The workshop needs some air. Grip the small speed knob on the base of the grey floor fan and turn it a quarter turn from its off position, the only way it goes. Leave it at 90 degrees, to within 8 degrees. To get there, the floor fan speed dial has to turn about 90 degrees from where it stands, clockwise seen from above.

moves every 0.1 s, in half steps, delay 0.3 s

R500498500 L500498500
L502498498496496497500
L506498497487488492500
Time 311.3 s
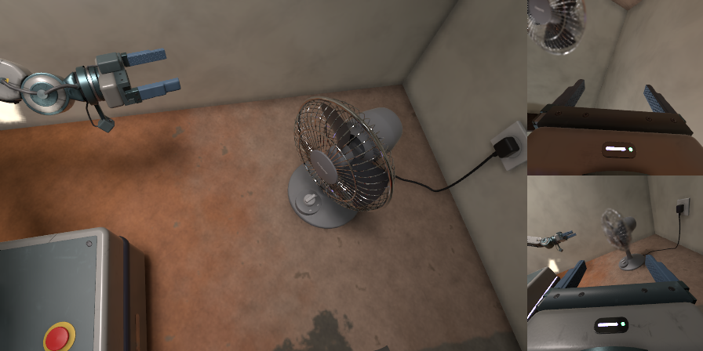C566 R557627218490507599596528508110e478590161 L460619361591507540460528587110e330572343

L511500493474478483500
L517504488463470476500
L524510483454462470500
L531514478447456466500
L539520471443452465500
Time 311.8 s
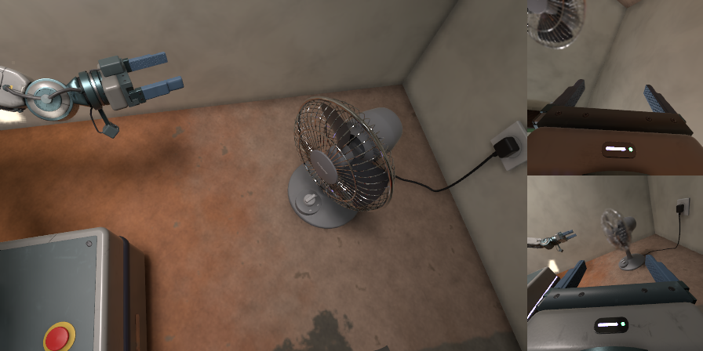C566 R557627218490507599596528508110e478590161 L461620361588506546455538581110e331576339

L542524466441452463500
L546530462441452463500
L549534459441452463500
L553538455441452463500
L554542453441450463500
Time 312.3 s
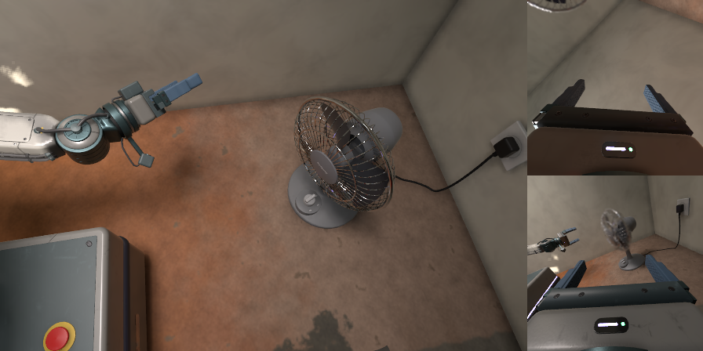C566 R557627218490507599596528508110e478590161 L469624356570509571449576541110e340598312

L554546451441450461500
L558548448441452461500
R498496500 L560552446441452463500
L563558442439452463500
L565562439439452463500
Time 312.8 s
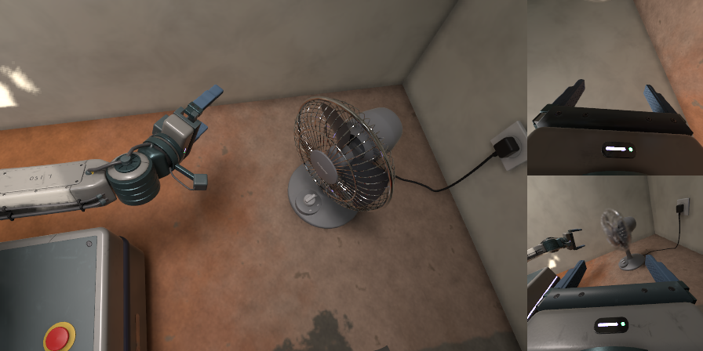C566 R557627218490507599596528508110e478590161 L480633346546527585469594487110e364612286

L567566437441452463500
L568570435441450463500
L572574432441450463500
L574576430439452463500
L576580428439452461500
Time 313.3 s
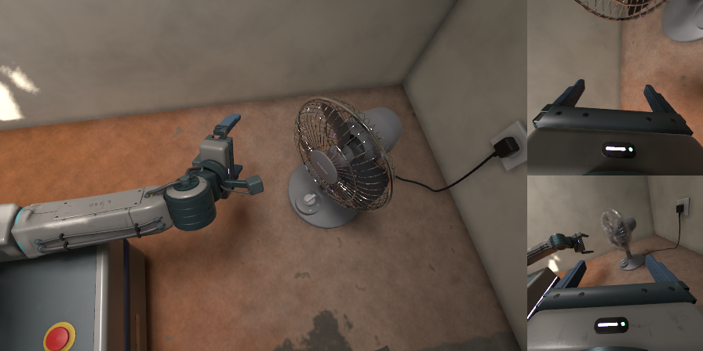C566 R557627218490507599596528508110e478590161 L494646334527554580508581442110e388615273

L578584428439452461500
L579588425439452463500
L578588428443454465500
L574582432448458468500
L561570444456464471500
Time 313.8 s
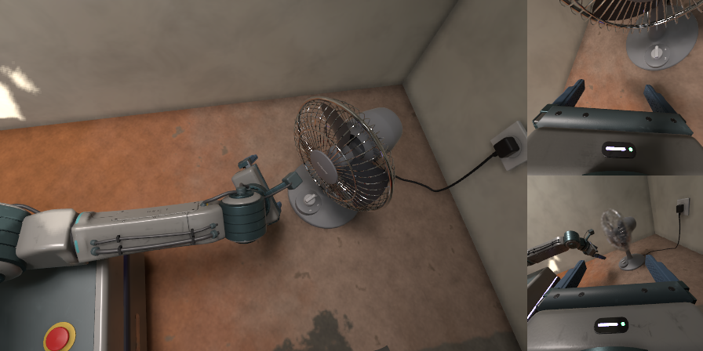C566 R557627218490507599596528508110e478590161 L511664319520579558552542425110e409613273

L551554455465472476500
L533536472476482485500
L516518486
hold
hold
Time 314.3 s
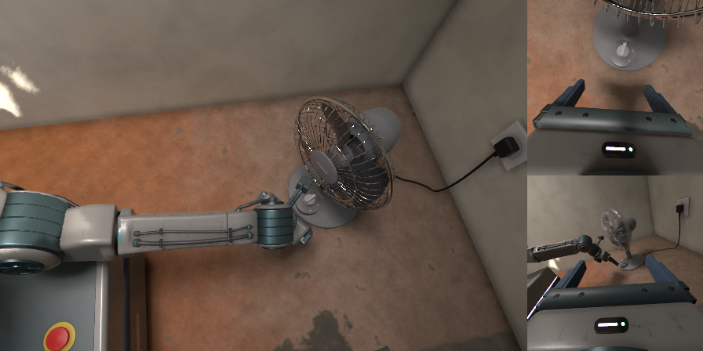C566 R557627218490507599596528508110e478590161 L525680306525590536577504436110e423609276

L500498500
hold
R500498500 L500500500
R500508500e504508501 L500508500e500512500
R498524500e502526502 L500524500e500528500
R498538500e502540500 L500538500e500542500
R498538500e500542500 L500540500e500542500
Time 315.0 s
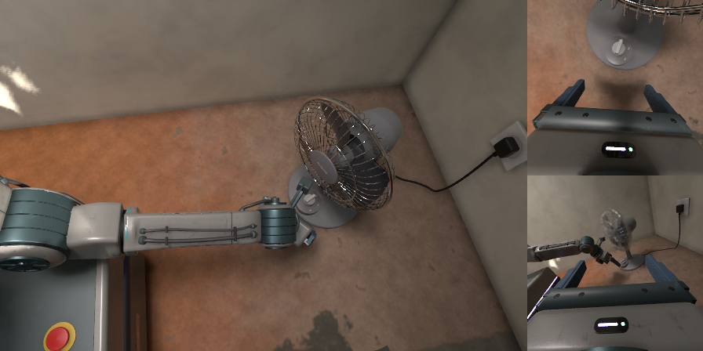C566 R557627218490507599596528508110e478590161 L526682305526591533578500438110e425608277

R500526500e502530500 L500526500e500532500
Re502514500
hold
hold
hold
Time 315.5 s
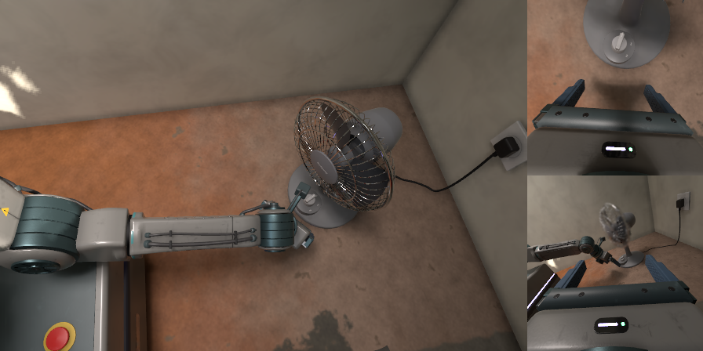C566 R557634218490507599596528508110e478597161 L526689305526591533578501438110e425615277

L505504505505494493460
L511508511512490486460
L520510518522486481460
L527510523529486478500
L532504528533486478460
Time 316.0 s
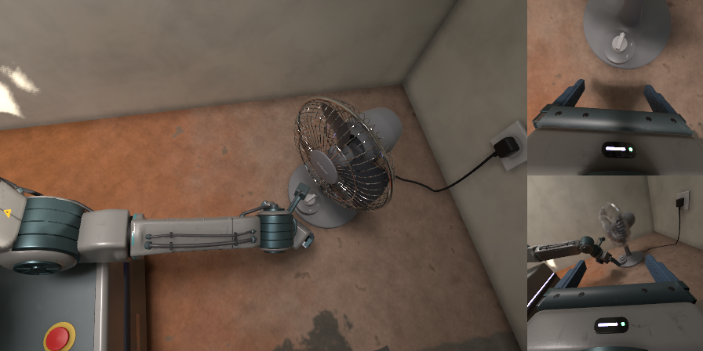C566 R557634218490507599596528508110e478598161 L526690305527590535579500439110e425616276

L534500532533488478465
R498496500 L535494534531488478500
L533490534530490480500
L526488529524490485500
L519488524519494490500
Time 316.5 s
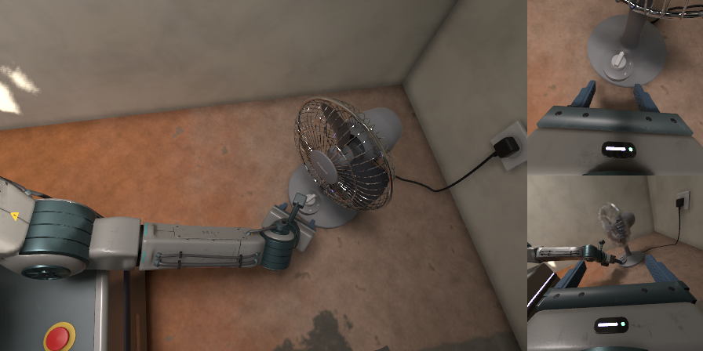C566 R557634218490507599596528508110e478598161 L532692311535575556585500447070e430614275

L512492515511496493500
hold
L502496504
hold
hold
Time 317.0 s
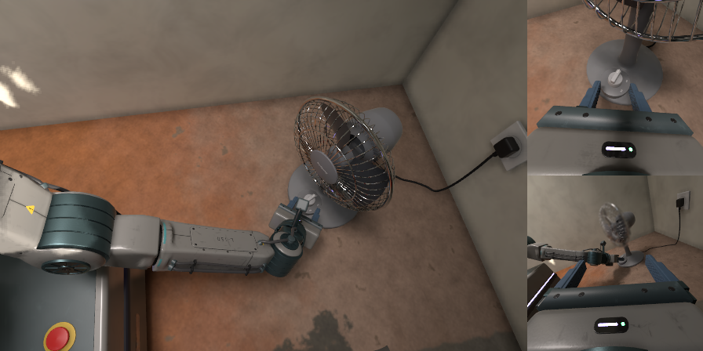C566 R557634218490507599596528508110e478598161 L537690316538562569588499452052e438610276

hold
hold
hold
L500496500
L498494500
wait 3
L510508517
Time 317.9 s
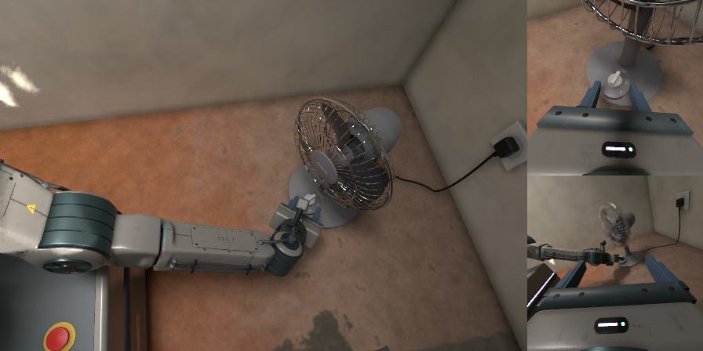C566 R557634218490507599596528508110e478598161 L537690316538562569588499452052e439610276

L520518534
L523520541
L518514532500500502500
L508506519
hold
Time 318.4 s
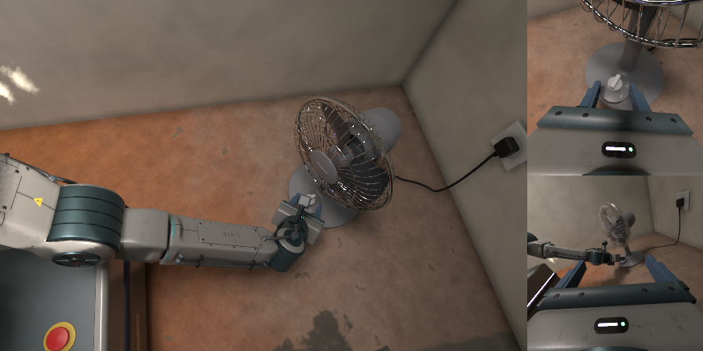C566 R557634218490507599596528508110e478598161 L539692320538561569588499452052e442608278

L500498502
L498496500500500500466
hold
hold
hold
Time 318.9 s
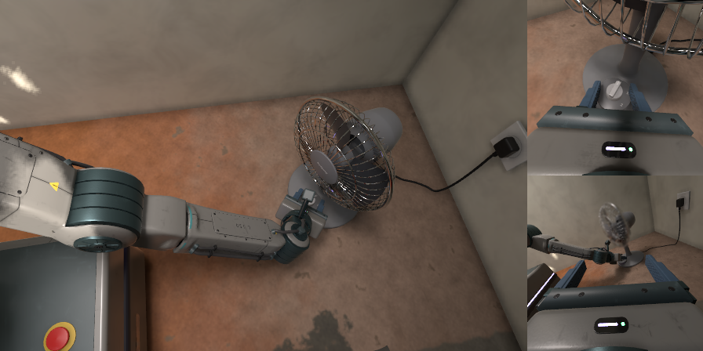C566 R557634218490507599596528508110e478598161 L541693323538562569588500452052e450603282

hold
hold
L500498500500502500500
L500498500500512500500
L502498500500526500500
L502498498500536500500
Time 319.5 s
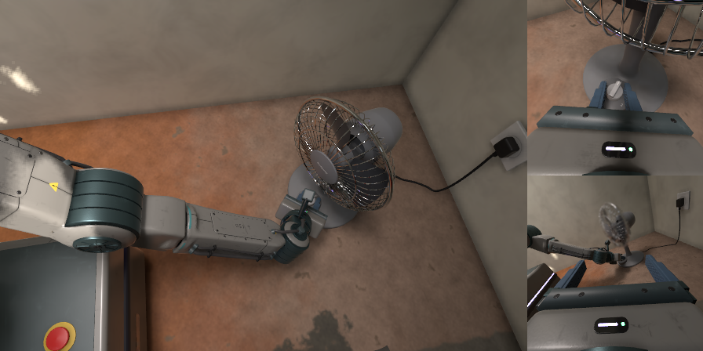C566 R557634218490507599596528508110e478598161 L541693323538562569588500452031e450603282

L502498498500542498500
L502498498500544498500
L502498498500546498500
L502498498498546500500
L502498498498546500500
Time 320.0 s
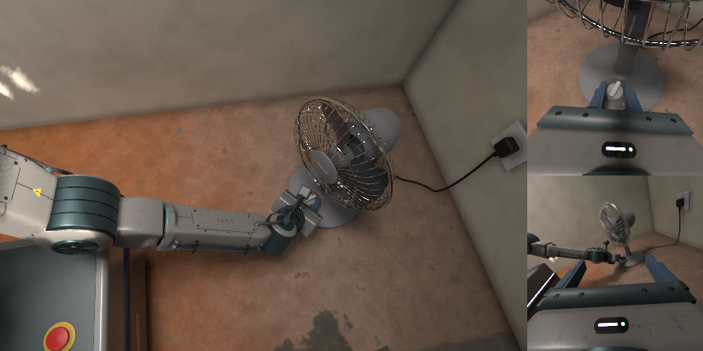C566 R557634218490507599596528508110e478598161 L541693323549562562578501437031e439610283

L502498498498546500500
L501500496500544498500
L499500496500544498500
L499500496500542498500
L500500498498538498500
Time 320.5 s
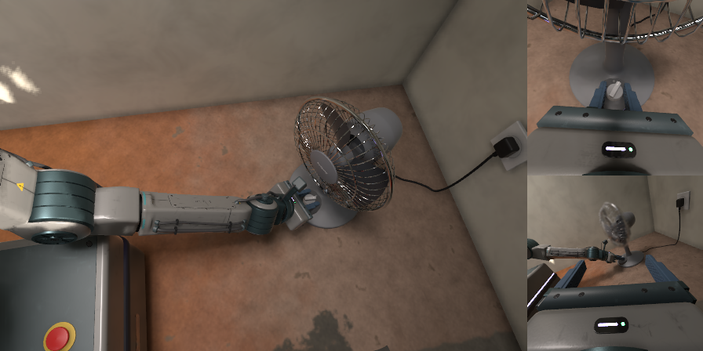C566 R557634218490507599596528508110e478598161 L542693322568562539550501413031e427615287

L500500498498536500500
L500500498498534500500
L500500498500536500500
L500500498500538500500
L498500498500540500500
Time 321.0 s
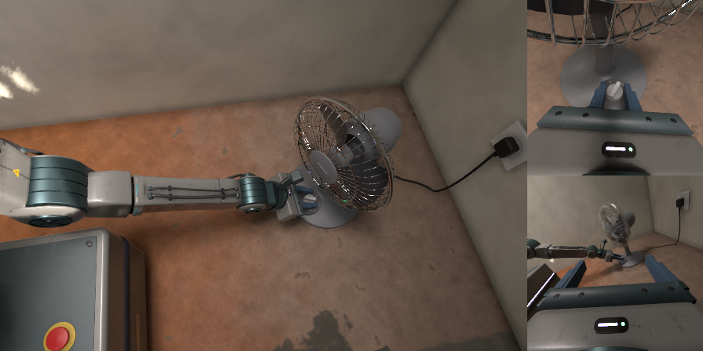C566 R557634218490507599596528508110e478598161 L542693322577562517522500402031e422617294

L498500498500542500500
L498500498500544500500
L498500498500544500500
L498500498498546500500
L498500498498544500500
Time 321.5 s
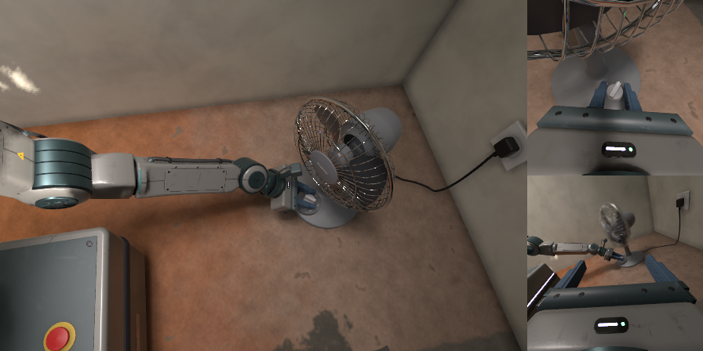C566 R557634218490507599596528508110e478598161 L542693321579562495493500400030e423615301

L498500498500540502500
L498500500500530502500
L498500500500520502500
hold
hold
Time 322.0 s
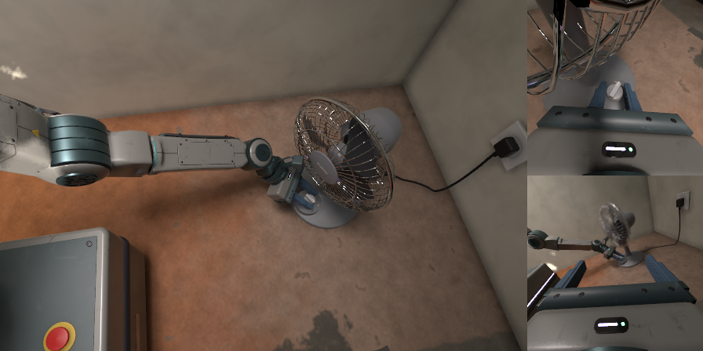C566 R557634218490507599596528508110e478598161 L542693320573561470462500408030e430611309

hold
hold
L500498500500500500500
hold
hold
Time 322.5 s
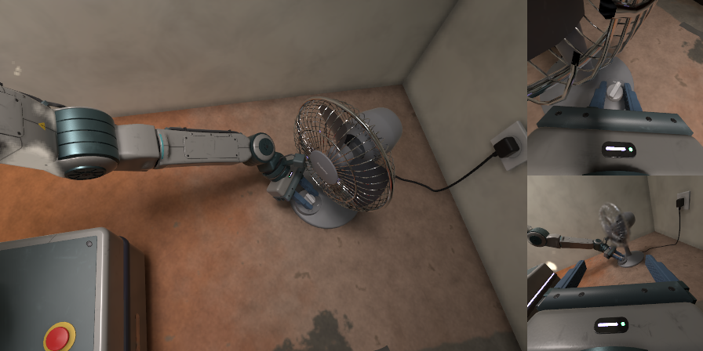C566 R557634218490507599596528508110e478598161 L542693320571561466456500410030e433608311

hold
L500498500500500500522
hold
hold
hold
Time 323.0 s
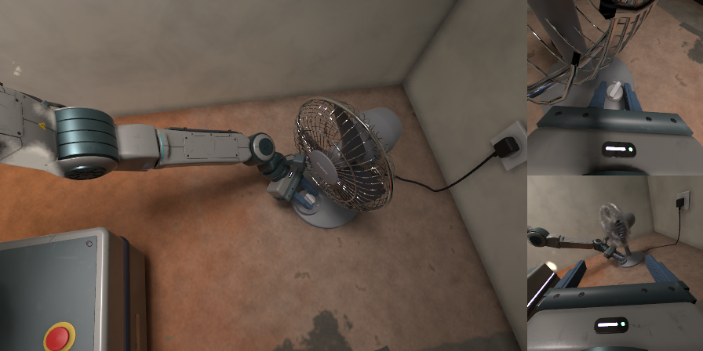C566 R557634218490507599596528508110e478598161 L542693320571561466456500410030e433608311

hold
hold
L494494503
L481488508
L464482519500500502500
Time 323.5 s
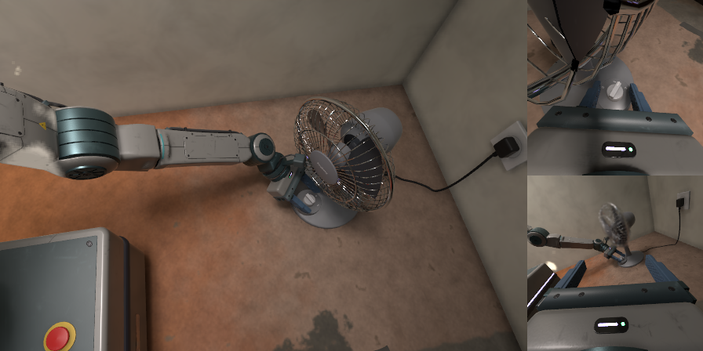C566 R557634218490507599596528508110e478598161 L542693320571561466456500410052e434608311

L443476525503498506500
L427472529505494511500
L409472532509490521500
L403470530512488529540
L401468531514486532540
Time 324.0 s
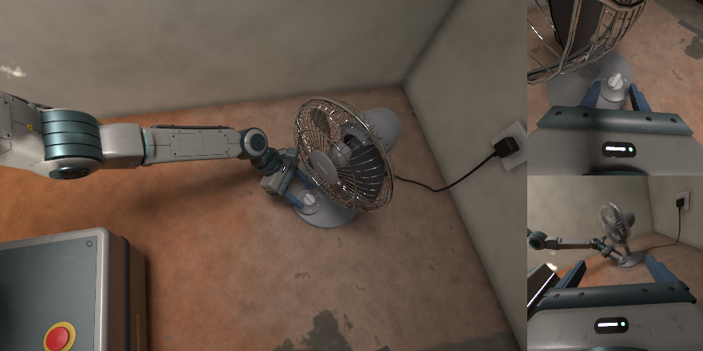C566 R557634218490507599596528508110e478598161 L536690323570563466457500410052e425612312

L405462528514486534540
L408456524514486534540
L416450521512486535540
L427450515510486533533
L443454513507490527500
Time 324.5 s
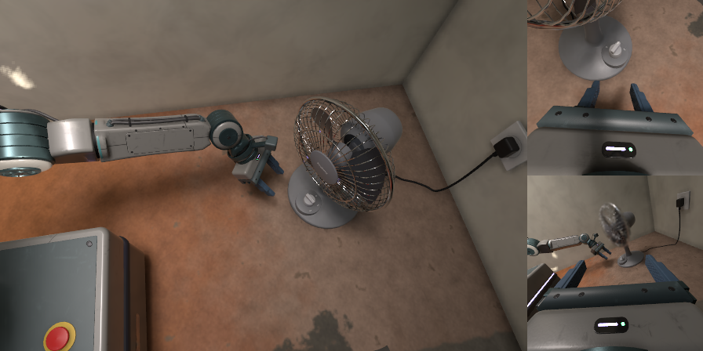C566 R557634218490507599596528508110e478598161 L515684329557580479465500406067e402617315

L467470508504494518500
hold
L496496501
hold
hold
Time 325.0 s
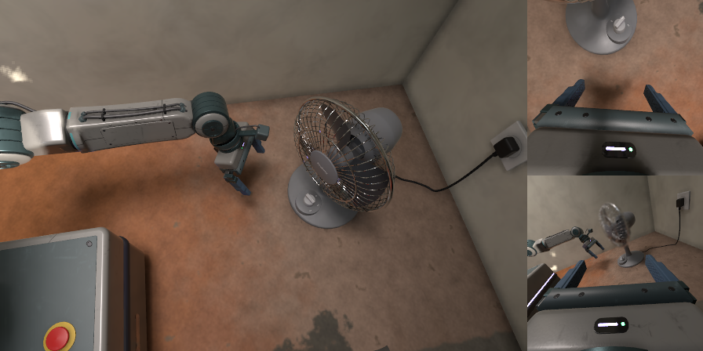C566 R557634218490507599596528508110e478598161 L502675332541590488472500404110e392617318

hold
hold
hold
L502498498
hold
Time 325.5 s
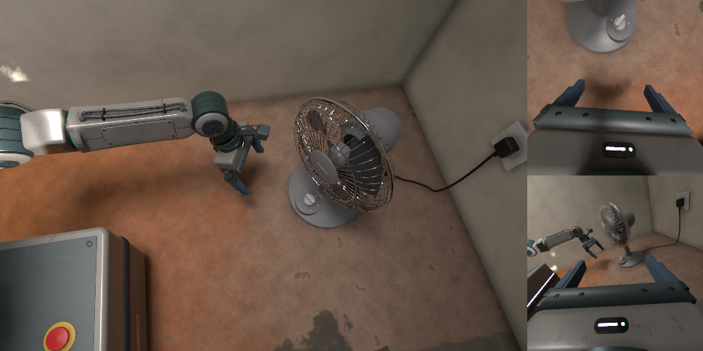C566 R557634218490507599596528508110e478598161 L502675332540591488472500404110e392617318

hold
hold
hold
hold
hold
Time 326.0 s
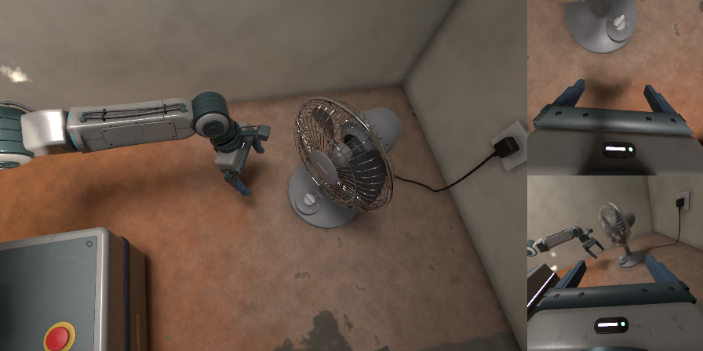C566 R557634218490507599596528508110e478598161 L502675332540591488472500404110e392617318

hold
hold
hold
hold
hold
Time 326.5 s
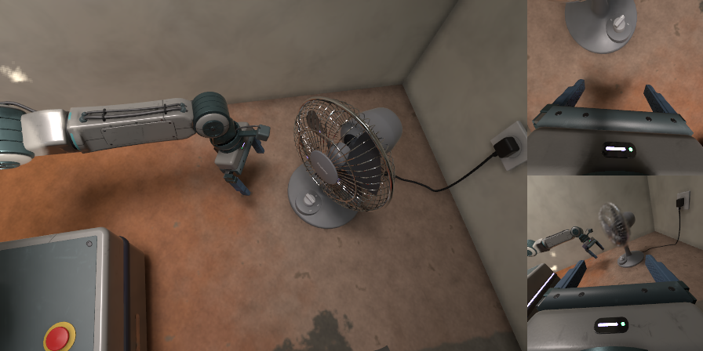C566 R557634218490507599596528508110e478598161 L502675332540591488472500404110e392617318

hold
hold
hold
hold
hold
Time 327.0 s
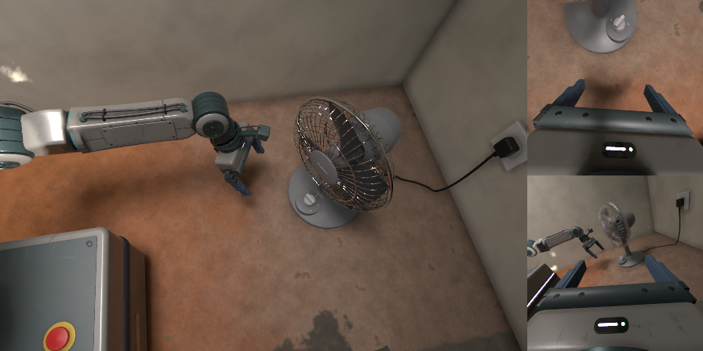C566 R557634218490507599596528508110e478598161 L502675332541591488472500404110e392617318

hold
hold
hold
hold
hold
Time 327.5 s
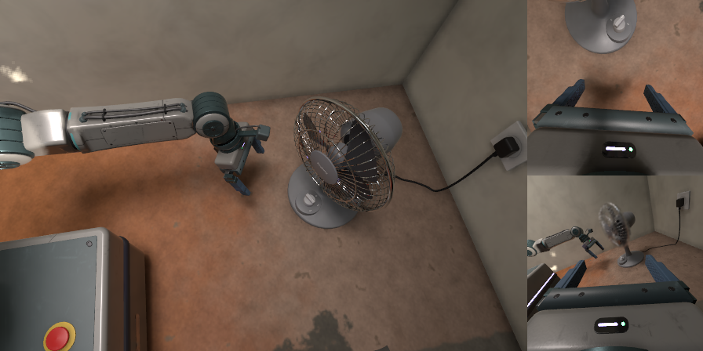C566 R557634218490507599596528508110e478598161 L502675332540591488472500404110e392617318

done
